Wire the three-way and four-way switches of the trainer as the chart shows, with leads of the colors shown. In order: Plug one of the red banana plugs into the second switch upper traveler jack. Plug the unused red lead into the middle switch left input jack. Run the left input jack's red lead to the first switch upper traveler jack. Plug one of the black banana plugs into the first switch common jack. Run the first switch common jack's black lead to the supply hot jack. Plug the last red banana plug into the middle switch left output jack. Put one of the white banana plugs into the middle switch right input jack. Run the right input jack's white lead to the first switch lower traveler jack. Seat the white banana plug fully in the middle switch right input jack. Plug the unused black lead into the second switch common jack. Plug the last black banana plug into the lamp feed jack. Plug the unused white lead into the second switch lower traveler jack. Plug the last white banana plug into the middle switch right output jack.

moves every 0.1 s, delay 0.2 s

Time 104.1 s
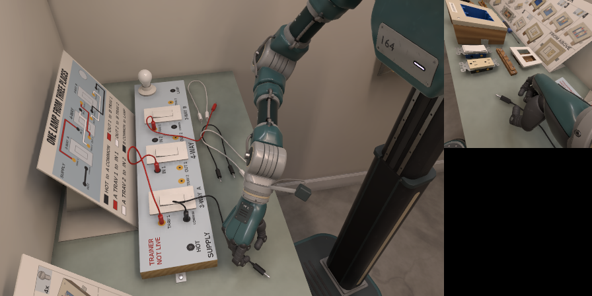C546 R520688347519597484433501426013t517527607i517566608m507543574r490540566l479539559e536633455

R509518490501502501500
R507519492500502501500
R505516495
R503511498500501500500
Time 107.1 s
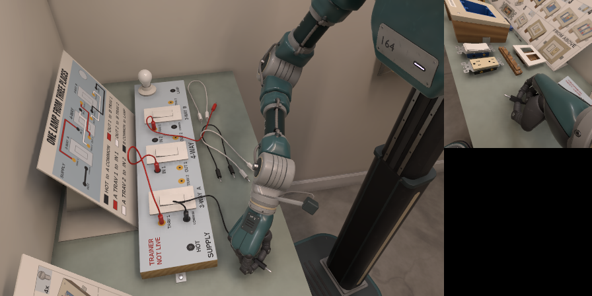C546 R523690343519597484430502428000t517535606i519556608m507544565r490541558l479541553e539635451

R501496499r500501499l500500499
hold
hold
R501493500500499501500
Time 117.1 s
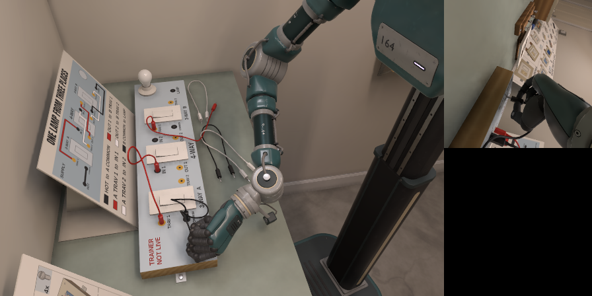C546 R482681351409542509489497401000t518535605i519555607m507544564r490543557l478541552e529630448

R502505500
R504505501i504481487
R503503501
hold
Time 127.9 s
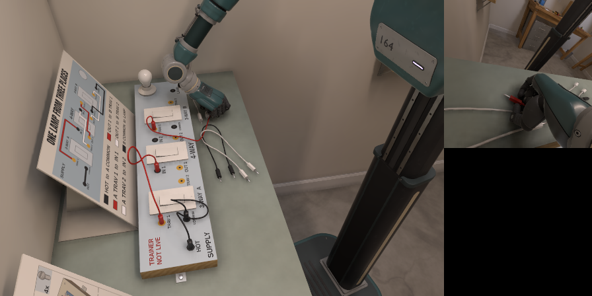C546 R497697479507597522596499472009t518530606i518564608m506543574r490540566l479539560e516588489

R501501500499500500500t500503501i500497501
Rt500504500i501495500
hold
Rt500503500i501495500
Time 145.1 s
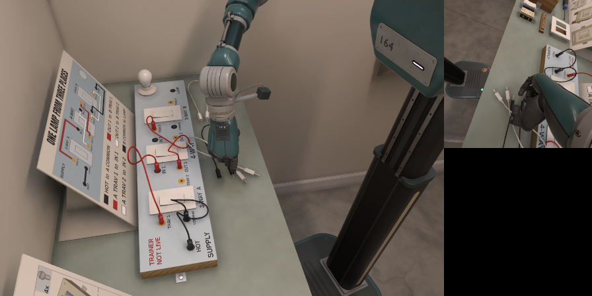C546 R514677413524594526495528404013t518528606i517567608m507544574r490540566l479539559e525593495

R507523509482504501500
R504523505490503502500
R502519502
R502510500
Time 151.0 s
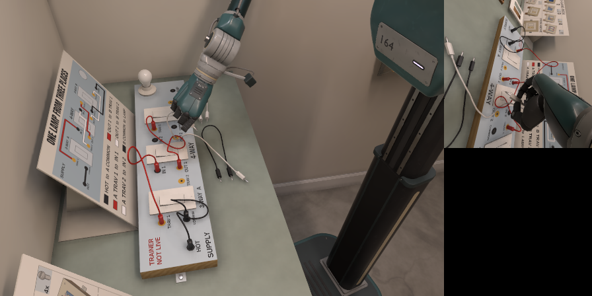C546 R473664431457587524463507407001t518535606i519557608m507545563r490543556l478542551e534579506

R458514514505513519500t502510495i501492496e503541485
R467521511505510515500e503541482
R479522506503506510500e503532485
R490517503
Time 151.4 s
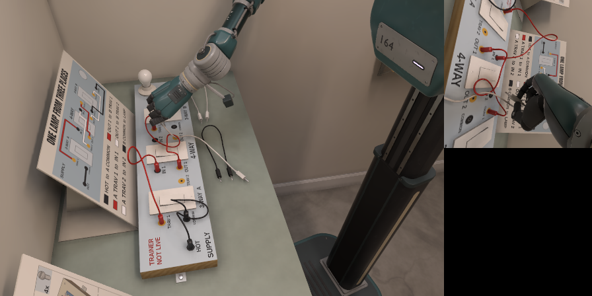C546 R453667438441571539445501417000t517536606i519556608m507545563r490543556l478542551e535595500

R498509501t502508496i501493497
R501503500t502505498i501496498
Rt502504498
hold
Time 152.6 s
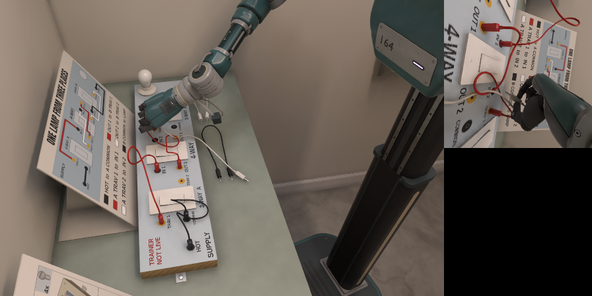C546 R449674441438564545443502418001t518535606i519557608m507545564r490543556l478542551e535601496

R498511498504498500500
R499507498
hold
R501501499
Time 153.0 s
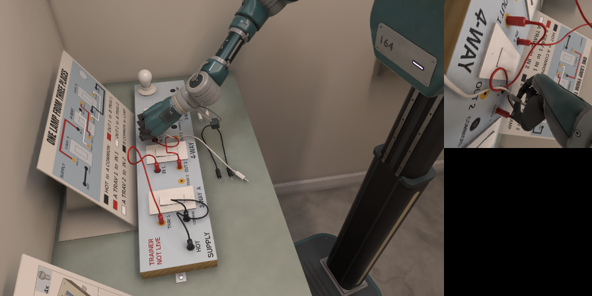C546 R447680441436560548447510416001t517535606i519557608m507545564r490543557l478542552e534604493

hold
Rr500500499
Rt502506497i501494497m500500499l500500499
Rt502507497i501493497
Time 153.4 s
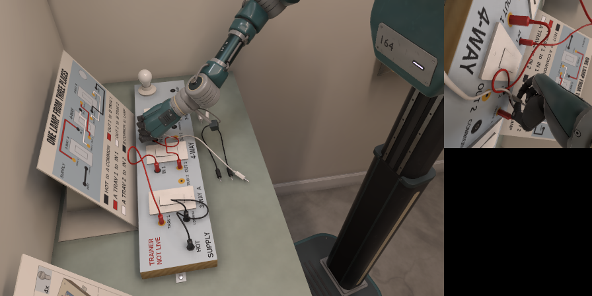C546 R447681441436560548447510416001t517535606i519557608m507545564r490543557l479542552e534605493

Rt502508496i501492496
R502498499t502509496i502491496
R503497498t502510495i502491495
R503497498t502507497i501494497
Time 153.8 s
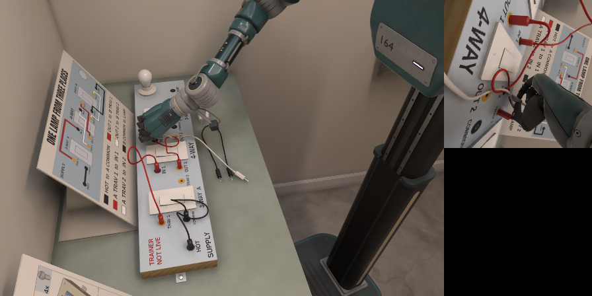C546 R447681440436560548447510416000t517535606i519556608m507545563r490543556l478542551e534605493

R503499499t501505498i499496498
R503502499
R502503499
R502504499m500500501
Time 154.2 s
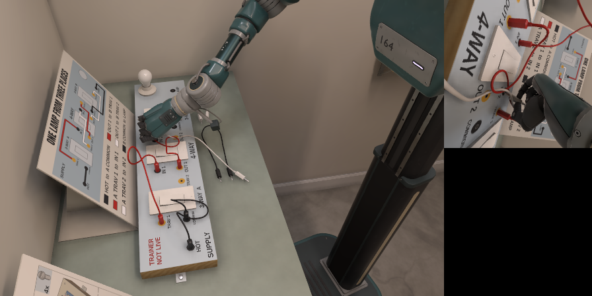C546 R448681440436560548447510416001t517535606i519556608m507545563r490543556l478542551e534605493

R503504500t502506497i501495497
R506502499501500501500t502507497i501494497
R507498499502500503500t502508496i501493496m500500499
R508497497503501508500t503509496i502492496
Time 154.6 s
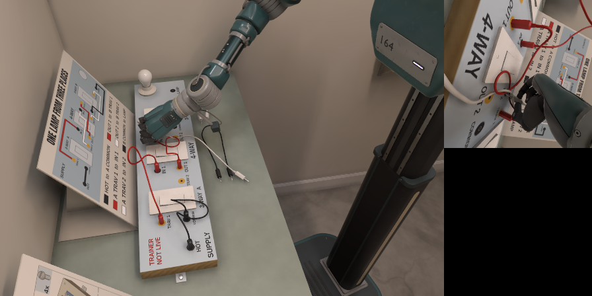C546 R448682440436560548447510416000t516535606i519556608m507545564r490543556l478542551e535606493

R508498495504502512500t503510496
R509499493505502514500t502509496
R508500494505501513500
R506501496503500508500t503509495i501491495
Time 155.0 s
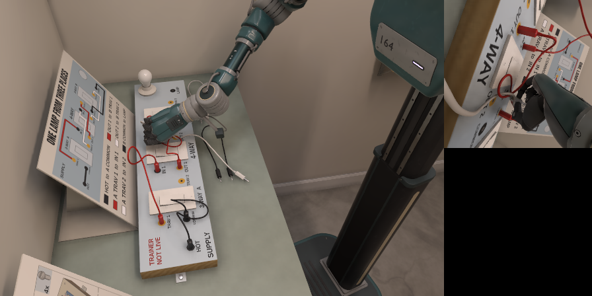C546 R451680439429547553443507418000t516536606i520556608m507545563r490543556l478542551e539611491

Ri500491495
hold
hold
hold
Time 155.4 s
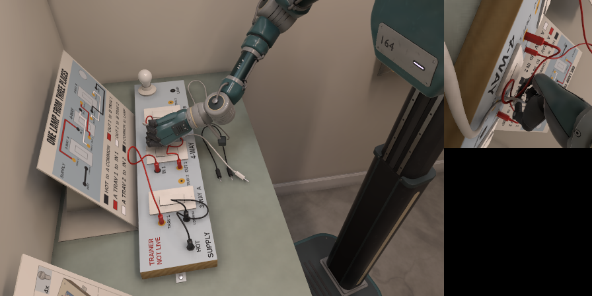C546 R452680438426541554443505418000t515536606i519556607m507545563r490543556l478542551e541614490

R500495501497501497500
R498490503493501494500
R496489504491501493500t503508496i502493496
R496492504491501493500t502505498i501495498
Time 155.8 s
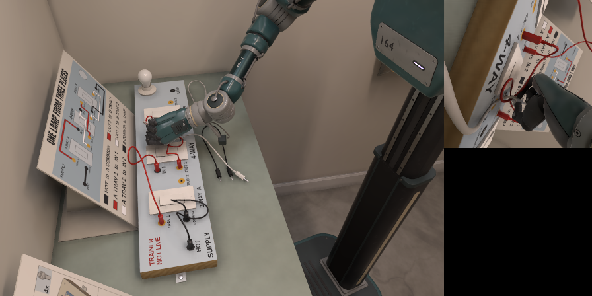C546 R451678439429546552442504418000t516535606i519556607m507545563r490543556l478542551e540611492

R496494504492501493500i501496498
R497495504492501493500m500500501
R498497502495501495500t501505498
Rl500500501
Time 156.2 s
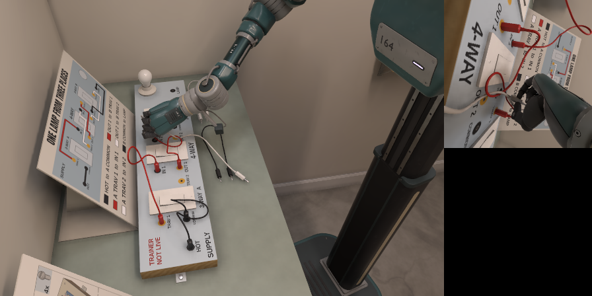C546 R449677440435560547441499419000t517535606i519556608m507545563r490543556l478542551e538606495

hold
hold
hold
hold
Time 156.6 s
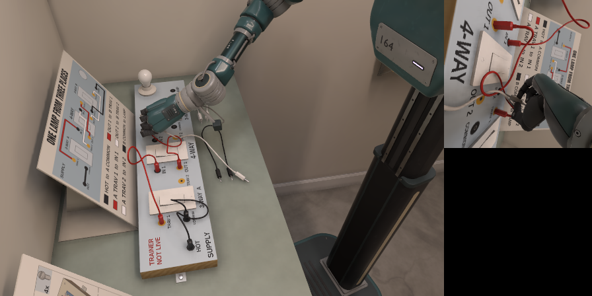C546 R449677441436562546441499419001t517535606i519556608m507545563r490543556l478542552e538605495

hold
R500502500500500502500
R498505500501500503500
R498506499
R498505499501500502500
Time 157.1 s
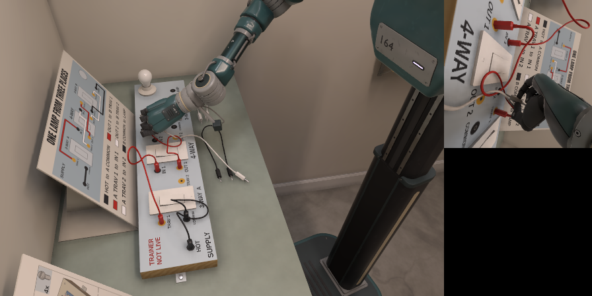C546 R449677441435561546441498419001t517535606i519556608m507545563r490543556l478542552e538606494

R500506499
R501506499
hold
R501501500
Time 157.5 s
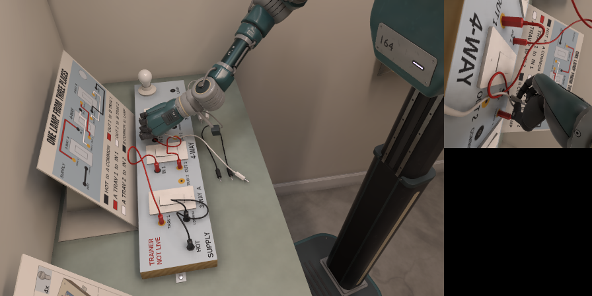C546 R448680441434559547441498419001t517535606i519556608m507545563r490543556l478542552e539609493

hold
hold
hold
hold
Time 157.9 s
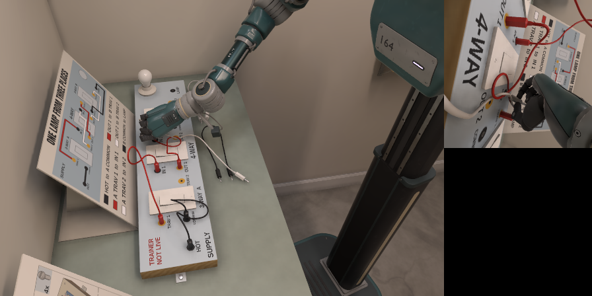C546 R448681441434559547441498419001t517535606i519556608m507545563r490543556l478542552e539609493

R501500499
hold
hold
hold
hold
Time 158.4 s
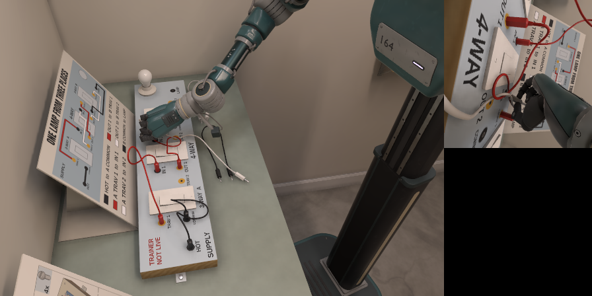C546 R448681441434559547441498419001t517535606i519556608m507545563r490543556l478542552e539609492

R501500499
R500500499
R500501499
R501502499
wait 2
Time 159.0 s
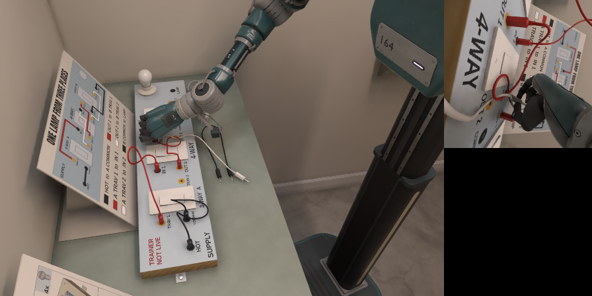C546 R447682441434559547441498419000t517535606i519556608m507545563r490543556l478542552e539610492

hold
R502500499
R504499498501500501500t502506497i501494497l501500500
R506498497502500503500t502507497i501493497
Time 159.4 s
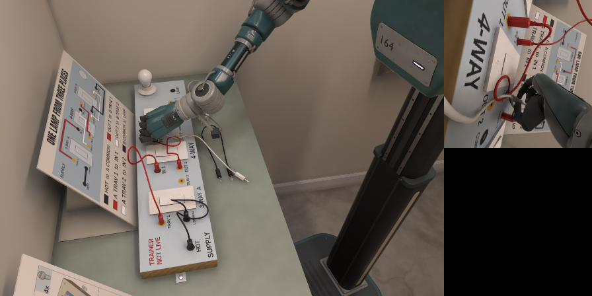C546 R447682441434559547441498419000t516535606i519556608m507545563r490543556l478542552e539610492

R507498497503500505500t502508496i501493496m500500499l500500499
R509498496503500507500t502509496i501492496e505505498
R510498495504500508500t502510496i502491495e506507497
R510499495505500509500
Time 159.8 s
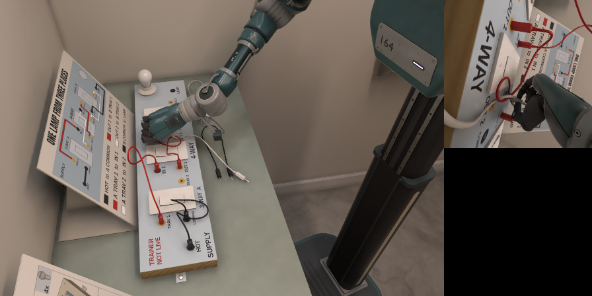C546 R449681440431553549441497419000t517535606i519556608m507545563r490543556l478542551e541612491

R509500495506500509500
R507501497504500506500t502510495
hold
hold
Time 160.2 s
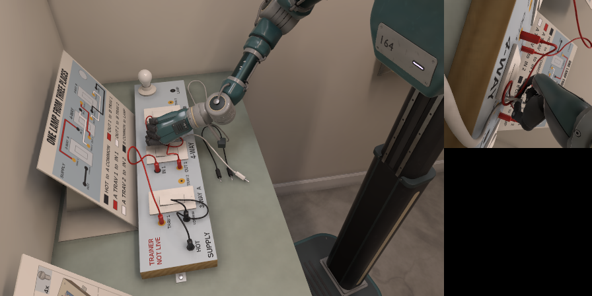C546 R452680438425541552441496419000t517536606i520556608m507545563r490543556l478542551e544615489

hold
R502497500
R501494499
R497494497
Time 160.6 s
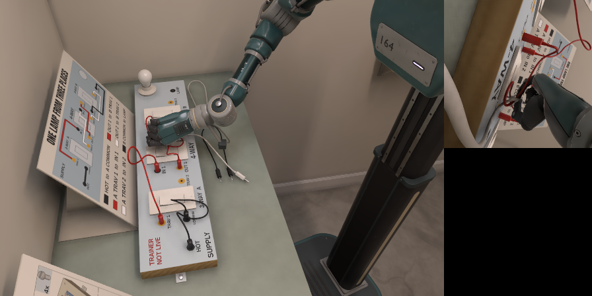C546 R452680438425541552441496419000t517536606i520557609m507545563r490543556l478542551e544615489

R493496495t501508496i500491495
R488498493t501505498i499494497
R487499492t501504498i499495497
R491499494m500500501
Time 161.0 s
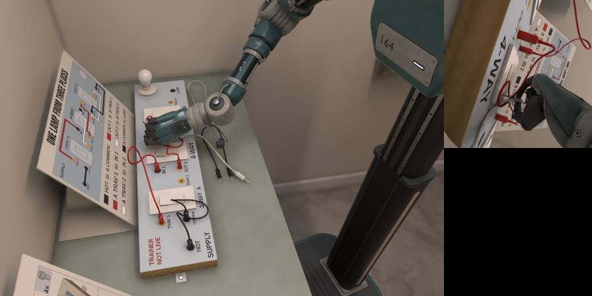C546 R449679437426541552441496419000t517536606i519556608m507545563r490543556l478542551e542616488

R499499498i501495498l501500501
R508499503
R514499506
R515499507
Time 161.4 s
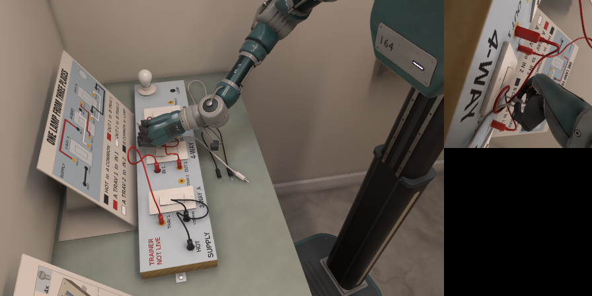C546 R448679436426541552441496419000t516535606i519556608m507545563r490543556l478541551e542616487

R512500505
hold
R502499501
R501499500
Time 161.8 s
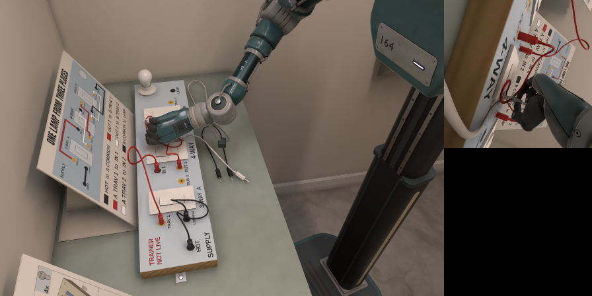C546 R452679438425541552441496419000t517535606i519556608m507545563r490543556l478542551e544615490

hold
hold
R502496500
R502493500
R500491498
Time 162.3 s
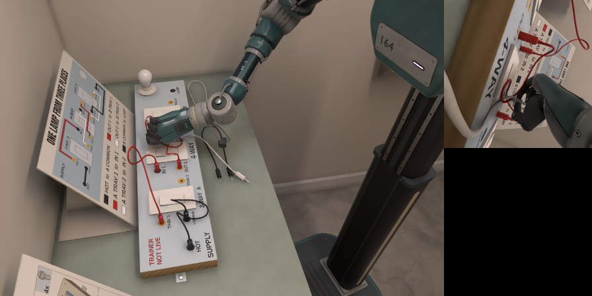C546 R452678438425541552441496419000t517535606i519556608m507545563r490543556l478542551e544615490

R497493496
R494496494
R493500493
R496504494
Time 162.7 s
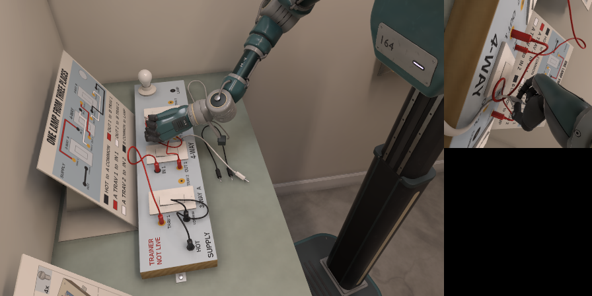C546 R451676437425541552441496419000t517535606i519556608m507545563r490543556l478542551e543614490

R500507497
R505506501
R510503504
R516500506e505494508
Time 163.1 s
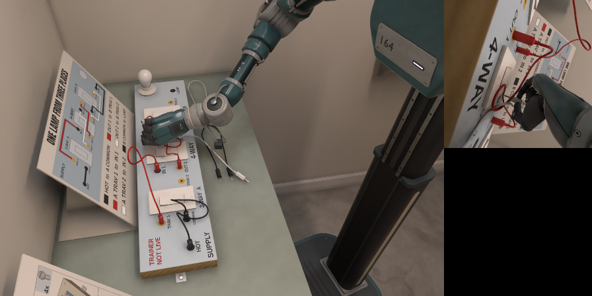C546 R450678436426541552441496419000t517535606i519556608m507545563r490543556l478542551e543616488

R521500508e506492511
R522500509e508492511
R521500508e508493510
R515499505e505495506
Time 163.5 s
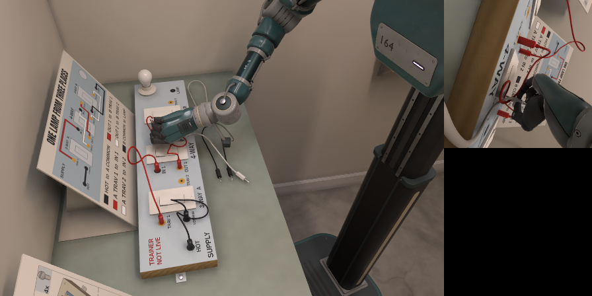C546 R457679440425541552441496419000t517535606i519556608m507545563r490543556l478542551e546613492

hold
R496499498
R488499496
R483499494
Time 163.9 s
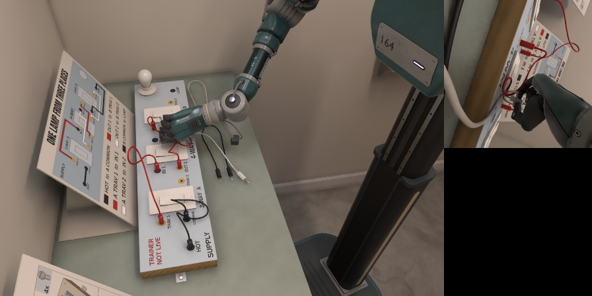C546 R460678441425541552441496419000t517535606i519556608m507545563r490543556l478542551e547612494

R483500494
R488499495
R493499497
R497499499
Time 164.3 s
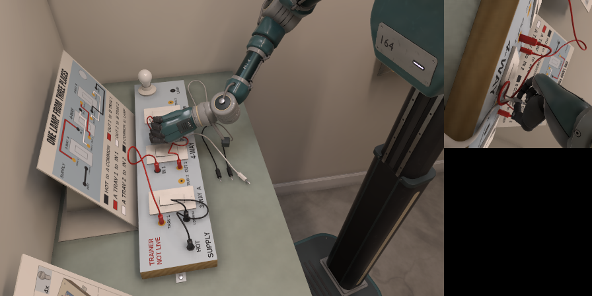C546 R453679439425541552441496419000t517535606i519556608m507545563r490543556l478542551e544615490

hold
hold
hold
hold
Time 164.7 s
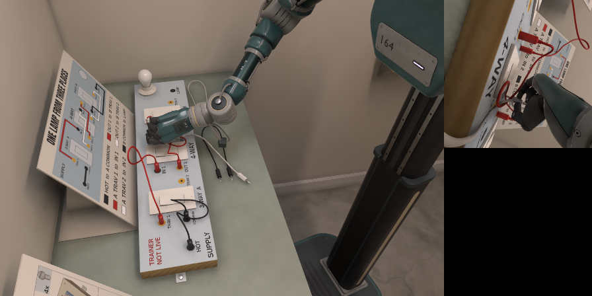C546 R452679439425541552441496419000t517535606i519556608m507545563r490543556l478542551e544615490

R501501499
R501503500
R502504500
R502503500
R502503499t502506498i501494497
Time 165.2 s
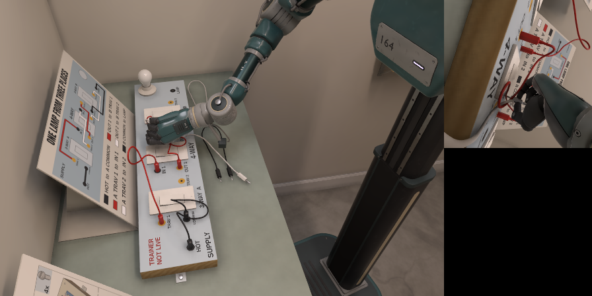C546 R452679439425541552441496419000t517535606i519556608m507545563r490543556l478542551e544615490

Rt502507497i501493496
Rt502508497
Rt503509496i502492495m500500499l500500499
Rt503510495i502490494
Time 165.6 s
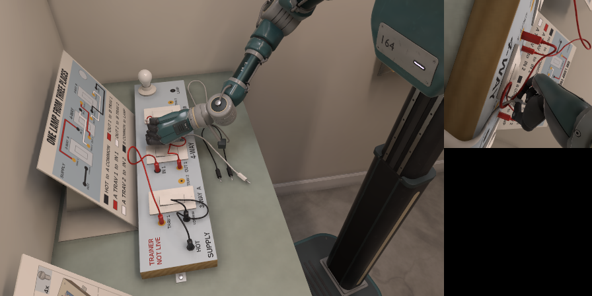C546 R452680439425541552441496419000t516535606i519556608m507545563r490543556l478542551e544616489

R502500500
R501498500
R499498500
R497498500t502508497i502492496
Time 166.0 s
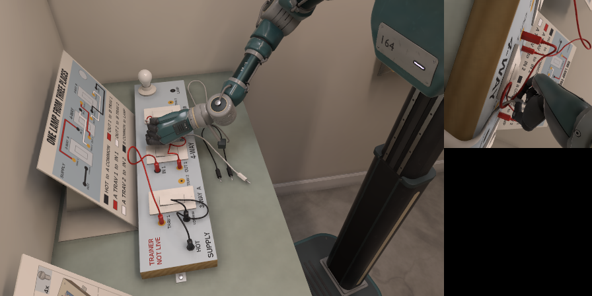C546 R452680439425541552441496419000t516536606i519556608m507545563r490543556l478541551e544615490

R498500500t501506498i501495497
R501502500t501505498i501495498
R503503499m500500501l500500501
R503504499
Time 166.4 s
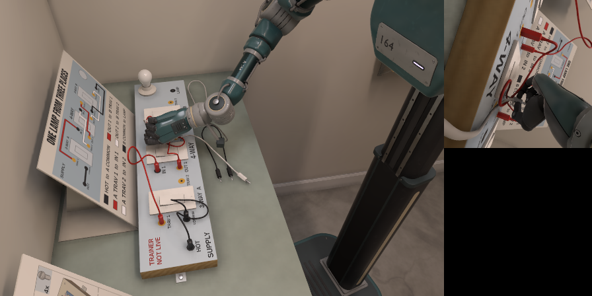C546 R451680439425541552441496419000t516536606i519556608m507545562r490543556l478541551e544615489

R504504499t502506497i501494496
R506504498t503507497i501493496l501500500
R506504499t503508497i501492496m500500499
Rt503509496i502491495
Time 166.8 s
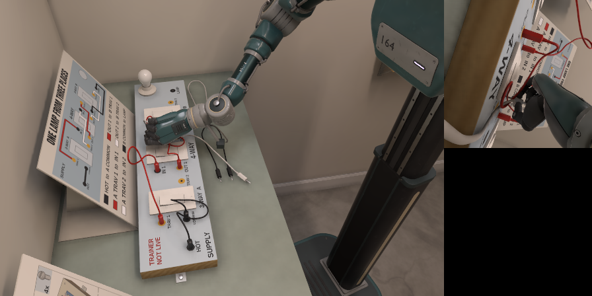C546 R451680439425541552441496419000t515536606i519556608m507545563r490543556l478541551e544616489

Rt503510496i502490495
hold
hold
R501500500
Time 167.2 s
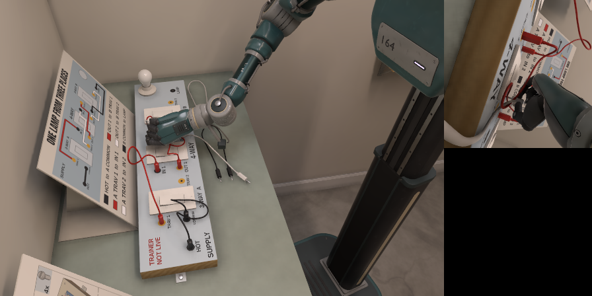C546 R452680439425541552441496419000t515536606i519556608m507545562r490543556l478541551e544616489

R500497501501500500500
R499497501
hold
Rt502507497i501493496
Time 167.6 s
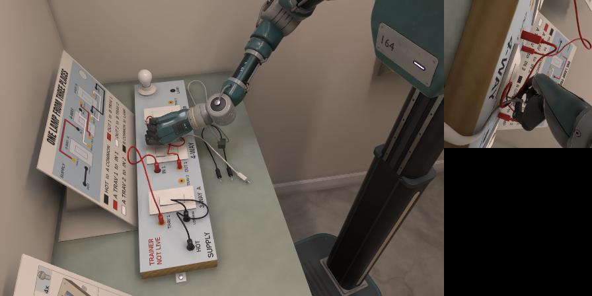C546 R451680439425541553441497419000t516536606i519556608m507545562r490543556l478542551e544615489

Rt502504498i501495497
hold
Rm500500501
hold
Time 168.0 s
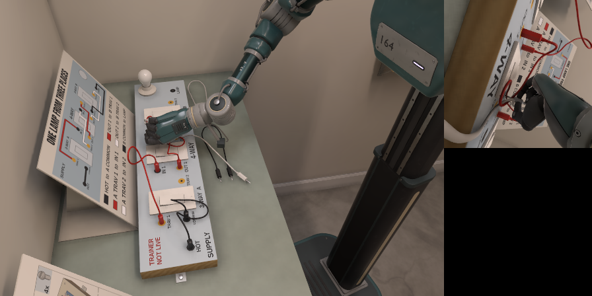C546 R451679439425541553441497419000t516535606i519556608m507545562r490543556l478541551e544615489

hold
R501498498
R501499498
R501500499
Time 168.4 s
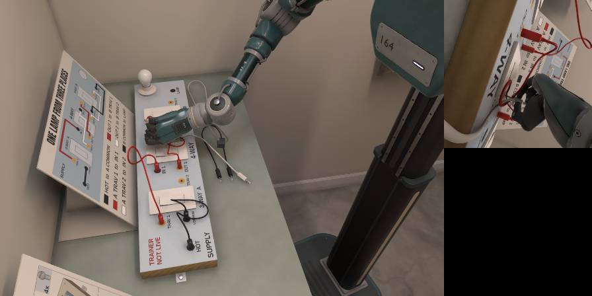C546 R451679439425541553441497419000t517535606i519556608m507545563r490543556l478541551e544615489

R502502500
R502503499
R501503499
Rt502506497i501494497
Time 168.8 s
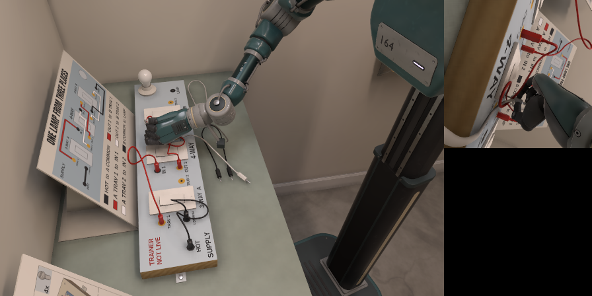C546 R451680439425541553441496419000t517535606i519556608m507545563r490543556l478541551e544616489

Rt502507497i501493497
Rt502508497i501492496
Rt502509496m500500499
R502500500t503510496i502490495
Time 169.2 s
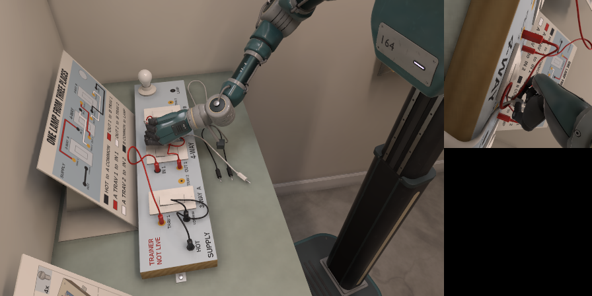C546 R451680438425541553441496419000t516536606i519556608m507545563r490543556l478541551e544616489

R501497500
R500496501
R498497501t502508496i500492495
Rt502505498i500494497
